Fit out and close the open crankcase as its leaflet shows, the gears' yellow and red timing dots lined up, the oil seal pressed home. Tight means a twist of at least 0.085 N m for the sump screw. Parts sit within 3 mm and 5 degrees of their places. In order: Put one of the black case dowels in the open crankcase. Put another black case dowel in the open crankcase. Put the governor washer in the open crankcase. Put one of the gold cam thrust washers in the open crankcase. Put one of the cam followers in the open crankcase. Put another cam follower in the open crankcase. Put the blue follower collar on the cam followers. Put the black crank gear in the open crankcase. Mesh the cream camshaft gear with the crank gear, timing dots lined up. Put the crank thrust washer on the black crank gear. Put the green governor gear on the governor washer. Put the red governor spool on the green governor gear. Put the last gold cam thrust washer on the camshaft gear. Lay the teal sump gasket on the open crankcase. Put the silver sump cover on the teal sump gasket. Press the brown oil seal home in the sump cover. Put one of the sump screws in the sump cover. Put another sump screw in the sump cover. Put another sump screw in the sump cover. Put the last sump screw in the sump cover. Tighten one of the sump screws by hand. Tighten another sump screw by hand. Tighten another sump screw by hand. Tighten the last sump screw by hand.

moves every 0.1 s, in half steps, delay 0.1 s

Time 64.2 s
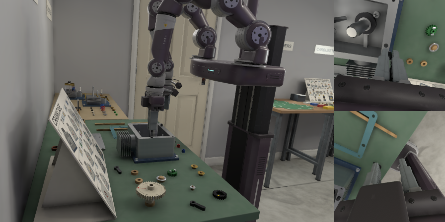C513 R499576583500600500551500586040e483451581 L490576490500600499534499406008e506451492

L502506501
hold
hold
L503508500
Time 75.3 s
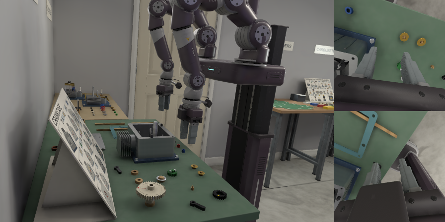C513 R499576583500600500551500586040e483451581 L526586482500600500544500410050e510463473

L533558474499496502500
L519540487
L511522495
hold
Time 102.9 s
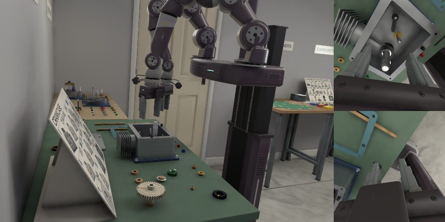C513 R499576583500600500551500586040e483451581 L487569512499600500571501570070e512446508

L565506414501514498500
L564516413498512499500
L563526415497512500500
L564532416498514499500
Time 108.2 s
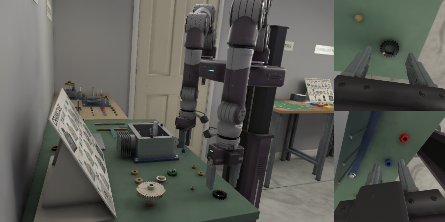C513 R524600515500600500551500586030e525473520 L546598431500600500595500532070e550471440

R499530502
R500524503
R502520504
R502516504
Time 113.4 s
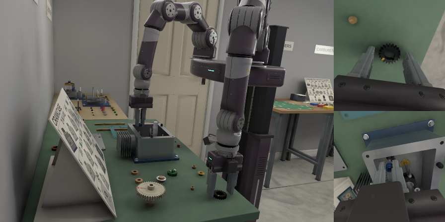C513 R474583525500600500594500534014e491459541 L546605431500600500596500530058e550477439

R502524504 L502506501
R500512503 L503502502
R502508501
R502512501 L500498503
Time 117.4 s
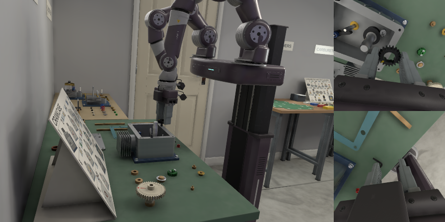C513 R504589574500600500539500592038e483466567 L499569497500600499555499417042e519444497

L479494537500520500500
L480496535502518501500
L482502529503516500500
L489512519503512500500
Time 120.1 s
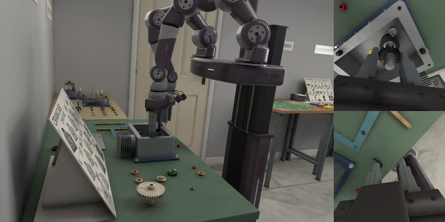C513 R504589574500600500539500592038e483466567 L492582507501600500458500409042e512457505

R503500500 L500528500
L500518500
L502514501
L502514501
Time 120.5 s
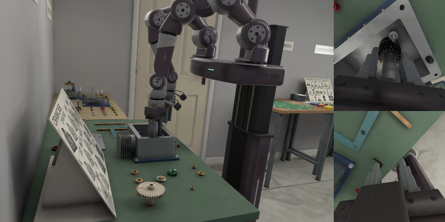C513 R504589574500600500539500592038e483466566 L492589507501600500458500409042e510464505

hold
hold
L500502500499500502510
L500502500499500502508
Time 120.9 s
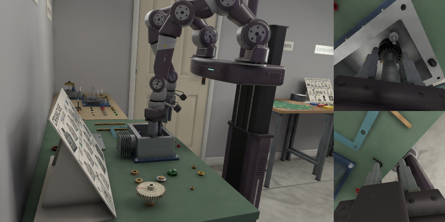C513 R504589574500600500539500592038e483466566 L492591507500600500458500409042e509465505

hold
hold
L503502500
hold
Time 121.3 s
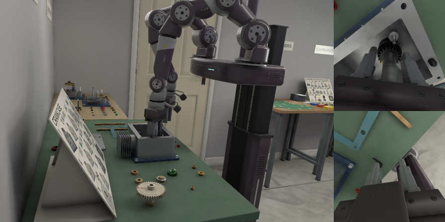C513 R504589574500600500539500592038e483466566 L492592507500600499458500409050e509466505

L504494501
L503478500
L503456500
L503428500
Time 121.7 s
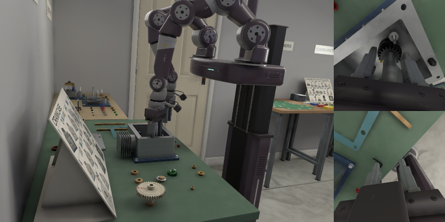C513 R504589574500600500539500592038e483466567 L492590507500600499458499409050e510464505

L503412500
L503420495501502498500
L503438485501502498496
L503464458
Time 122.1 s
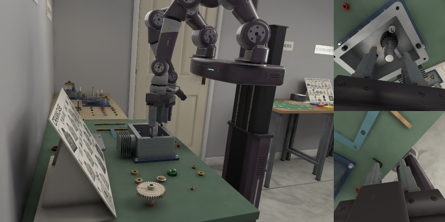C513 R504589574500600500539500592038e483466567 L492573507499600500458500409050e515449504

L502484431500502500500
R501498498 L501500408500504500500
L502510396498506499500
L503516392498506499500
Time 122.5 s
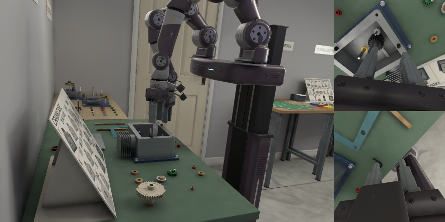C513 R504589574500600500539500592038e483466567 L492569493500600501456500410046e516445494

L503520392
L503522392497504500500
L504522393497506500500
L503520392497506500500
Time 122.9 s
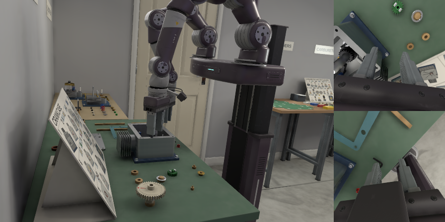C513 R504589574500600500539500592038e483466567 L493573470500600501452501412046e517450478

L503520392497506500500
L503522392499506502500
L503522392
L502522394497504500500
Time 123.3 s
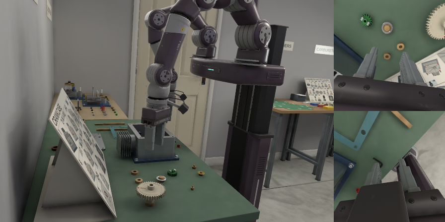C513 R504589574500600500539500592038e483466567 L493578447500600501448501414046e519458463

L503522395497506500500
L503520399497506500500
L503520409497504500500
L503520436
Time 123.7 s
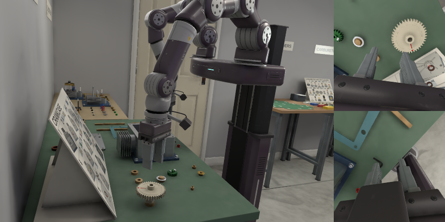C513 R504589574500600500539500592038e483466567 L493584422500600501445501417046e524470448

L501518464497502500500
L500512486
hold
hold
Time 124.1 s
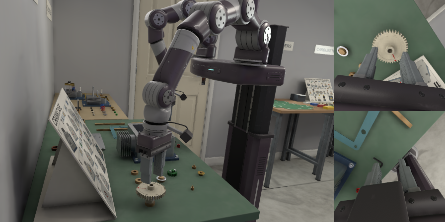C513 R504589573500600500539500592038e483466566 L493587415500600500444500417046e524475446

hold
L500510500500500500488
L500522500
L502524501
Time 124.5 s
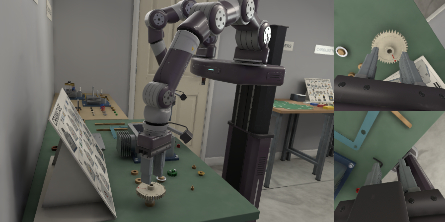C513 R504589574500600500539500592038e483466566 L493588415500600500444500417034e524476446

L502520501
L503516502
L503512502
hold
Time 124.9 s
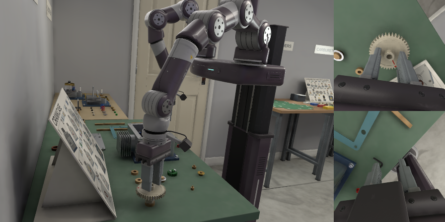C513 R504589574500600500539500592038e483466566 L493593415500600500444500417034e524481445

hold
hold
L500498503500500500466
hold
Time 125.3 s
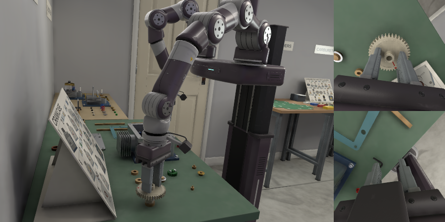C513 R504589574500600500539500592038e483466566 L493594415500600500444500417025e524482445

hold
hold
L502488501
L502468501
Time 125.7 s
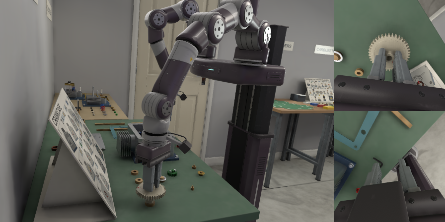C513 R504589574500600500539500592038e483466566 L493594415500600500444500417019e524481445

L502448504500498500500
L502436511500496500500
L501442523500490500500
L498460540501480498500
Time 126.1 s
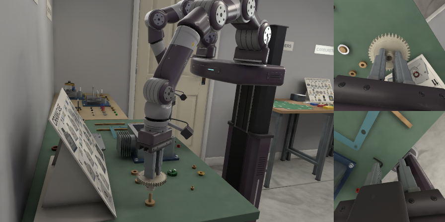C513 R504589574500600500539500592038e483466566 L493583416499600500446499416019e525472446

L497472557500472500500
L498476569500466500500
L497474574500464500500
L497474574501464498500
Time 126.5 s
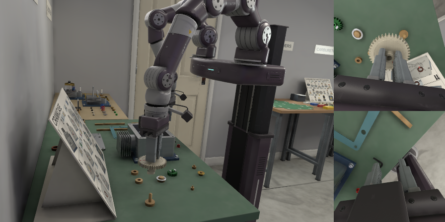C513 R504589574500600500539500592038e483466566 L492577430500600499469499405019e522460455

L497474574503464500500
L498476572502464501500
L498476572502462501500
L497476574500462500500
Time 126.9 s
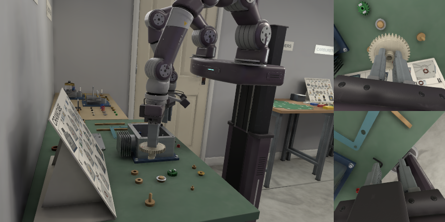C513 R504589574500600500539500592038e483466566 L492572446500600499497499400019e521453464

L497476574501464498500
L497476574503464500500
L498476572502462501500
L498474572502464501500
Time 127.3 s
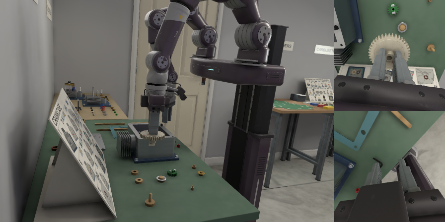C513 R504589574500600500539500592038e483466566 L491567461500600499525499403019e519446474

L498474572502464501500
L498476572500462500500
L497476574501464498500
L497476574503464500500
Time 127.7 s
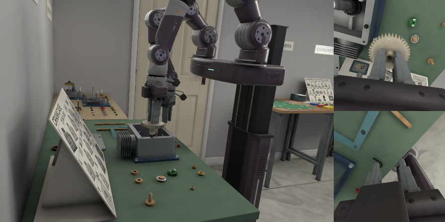C513 R504589574500600500539500592038e483466566 L490562475500600499547499412019e519442482

L497478574502462501500
L495480573502462501500
L496486571502464501500
L498492572502464501500
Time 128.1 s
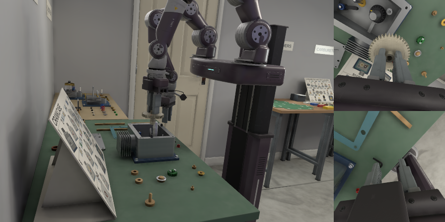C513 R504589574500600500539500592038e483466566 L489558490500600499570500429019e520438492

L497496574502464501500
L495498573500462500500
L496500571501462498500
L498500572503464500500
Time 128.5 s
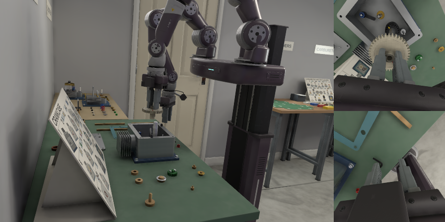C513 R504589574500600500539500592038e483466566 L488558508501600499589499454019e519438505

L497500567502466501500
L498500558502470501500
L498518540502480501500
L498546523502490501500
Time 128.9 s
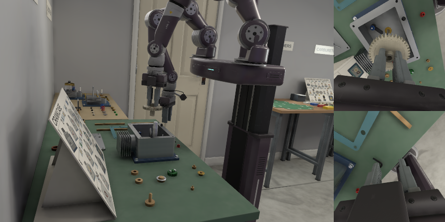C513 R504589574500600500539500592038e483466566 L488559519500600499596500473019e519438511

L499558509
L500552500502498501500
L501536498
hold
